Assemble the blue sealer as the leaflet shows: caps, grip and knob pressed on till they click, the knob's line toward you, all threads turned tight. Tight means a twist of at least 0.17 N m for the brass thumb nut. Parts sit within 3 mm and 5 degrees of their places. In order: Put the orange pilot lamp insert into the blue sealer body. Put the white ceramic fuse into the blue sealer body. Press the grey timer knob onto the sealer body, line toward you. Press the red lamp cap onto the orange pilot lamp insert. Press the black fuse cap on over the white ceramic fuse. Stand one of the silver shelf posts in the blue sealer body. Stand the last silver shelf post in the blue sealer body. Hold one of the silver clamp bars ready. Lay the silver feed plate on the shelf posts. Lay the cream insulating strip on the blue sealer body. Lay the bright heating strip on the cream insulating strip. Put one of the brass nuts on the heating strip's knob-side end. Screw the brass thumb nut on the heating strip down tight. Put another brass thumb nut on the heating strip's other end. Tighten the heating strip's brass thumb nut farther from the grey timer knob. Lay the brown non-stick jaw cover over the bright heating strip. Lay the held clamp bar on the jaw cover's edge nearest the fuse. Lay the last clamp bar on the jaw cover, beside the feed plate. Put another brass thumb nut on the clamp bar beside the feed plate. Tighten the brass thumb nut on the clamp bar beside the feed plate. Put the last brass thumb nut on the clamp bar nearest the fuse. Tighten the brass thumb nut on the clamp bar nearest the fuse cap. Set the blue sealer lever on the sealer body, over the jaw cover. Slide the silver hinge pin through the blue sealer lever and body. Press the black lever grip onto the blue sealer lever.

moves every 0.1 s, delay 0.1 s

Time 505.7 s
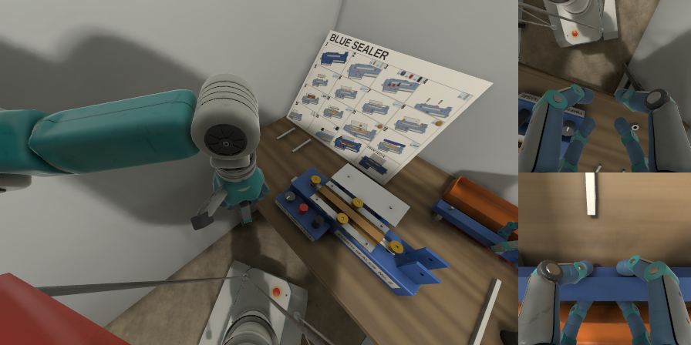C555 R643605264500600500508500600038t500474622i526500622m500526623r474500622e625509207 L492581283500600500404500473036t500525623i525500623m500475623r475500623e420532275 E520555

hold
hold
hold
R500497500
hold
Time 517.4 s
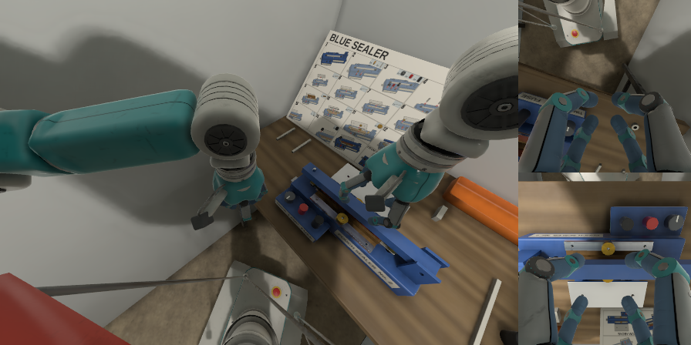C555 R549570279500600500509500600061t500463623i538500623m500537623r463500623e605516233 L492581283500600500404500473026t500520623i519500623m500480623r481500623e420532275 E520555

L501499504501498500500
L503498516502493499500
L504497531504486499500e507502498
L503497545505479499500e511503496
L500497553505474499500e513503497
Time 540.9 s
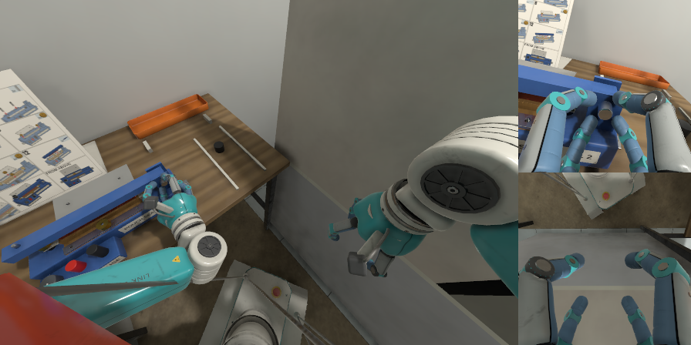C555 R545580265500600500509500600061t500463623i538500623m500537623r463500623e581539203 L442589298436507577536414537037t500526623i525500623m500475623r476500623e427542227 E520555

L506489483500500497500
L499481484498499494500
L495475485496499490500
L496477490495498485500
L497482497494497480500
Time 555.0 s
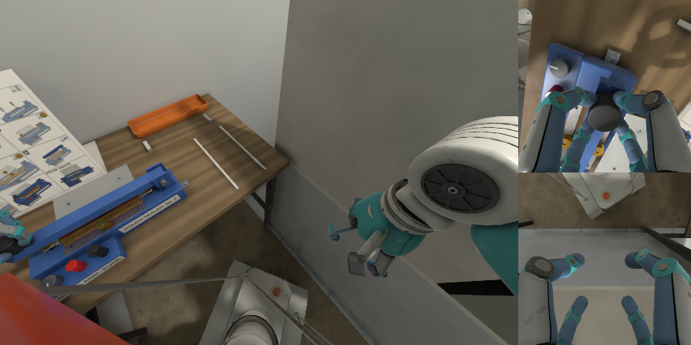C555 R545580265500600500509500600061t500463623i538500623m500537623r463500623e581539203 L385582263500600500404500473028t500521622i521500622m500480623r480500622e352476226 E520555

Lt500503500i503500500m500497500r498500500
Lt500503500i503500500m500497500r497500500
Lt500503500
Li502500500m500496500r497500500
L500498500i502500500r497500500
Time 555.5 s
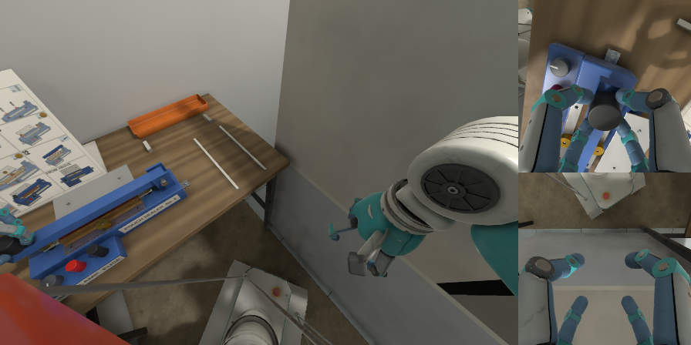C555 R545580265500600500509500600061t500463623i538500623m500537623r463500623e581539203 L385582263500600500404500473037t500526623i525500622m500476623r475500623e352476226 E520555

L500493500t500501500m500497500r497500500
L500487500i502500500
L500484500i502500500
L500484500i501500500
L500489500i501500500
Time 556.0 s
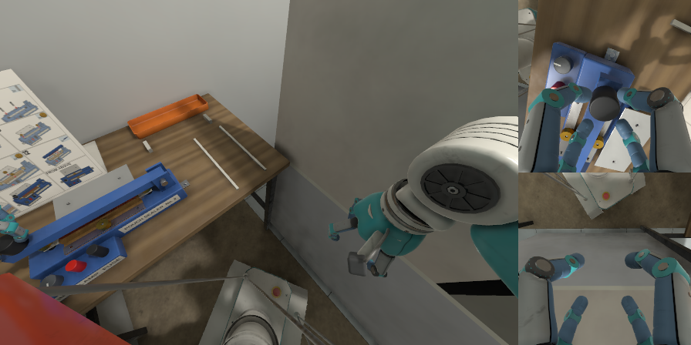C555 R545580265500600500509500600061t500463623i538500623m500537623r463500623e581539203 L385578263500600500404500473042t500527623i528500622m500472623r472500623e351471227 E520555

Lt500501500i500500501
hold
hold
L505491504
L510482509
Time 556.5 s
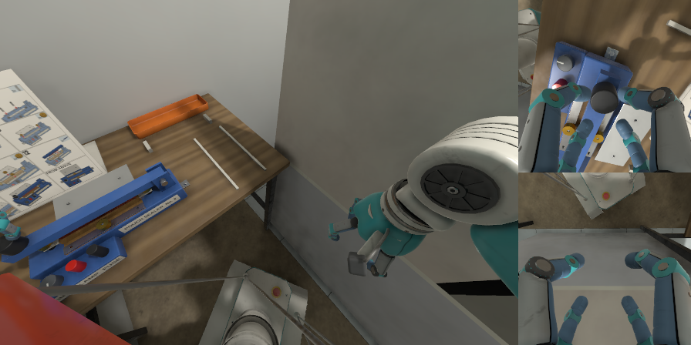C555 R545580265500600500509500600061t500463623i538500623m500537623r463500623e581539203 L385576263500600500404500473043t500528623i528500623m500472623r472500623e351469228 E520555

L514475512
L516473514
L515476513
L511482509
L506490505
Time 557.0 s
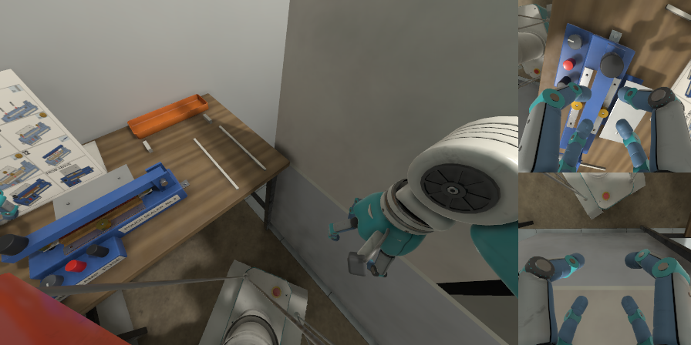C555 R545580265500600500509500600061t500463623i538500623m500537623r463500623e581539203 L393563269500600500404500473043t500528623i528500623m500472623r472500623e351462235 E520555

L502496501
hold
hold
hold
hold
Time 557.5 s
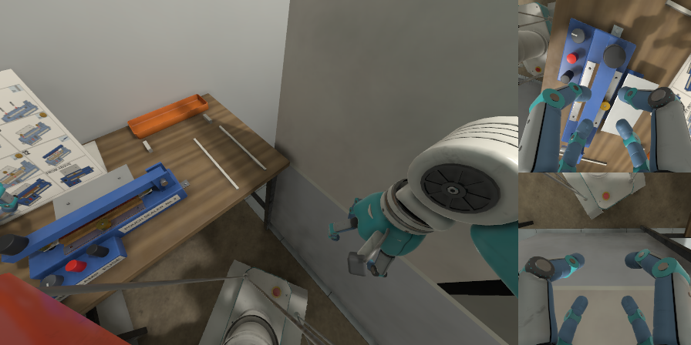C555 R545580265500600500509500600061t500463623i538500623m500537623r463500623e581539203 L394562270500600500404500473043t500528623i528500623m500472623r472500623e351461235 E520555

hold
hold
hold
hold
hold
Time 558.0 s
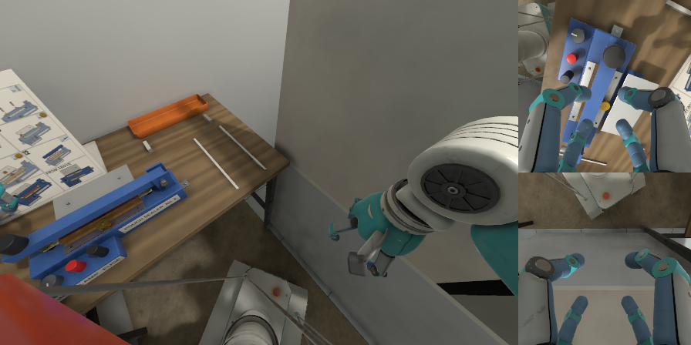C555 R545580265500600500509500600061t500463623i538500623m500537623r463500623e581539203 L394562270500600500404500473043t500528623i528500623m500472623r472500623e351461235 E520555

hold
hold
hold
hold
hold
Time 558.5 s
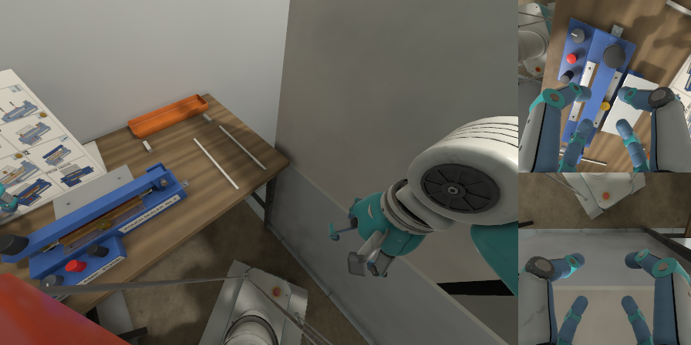C555 R545580265500600500509500600061t500463623i538500623m500537623r463500623e581539203 L394562270500600500404500473043t500528623i528500623m500472623r472500623e351461235 E520555

hold
hold
hold
hold
hold
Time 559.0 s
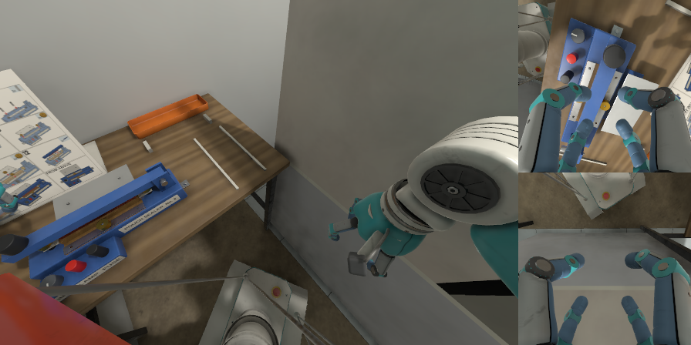C555 R545580265500600500509500600061t500463623i538500623m500537623r463500623e581539203 L394562270500600500404500473043t500528623i528500623m500472623r472500623e351461235 E520555

done
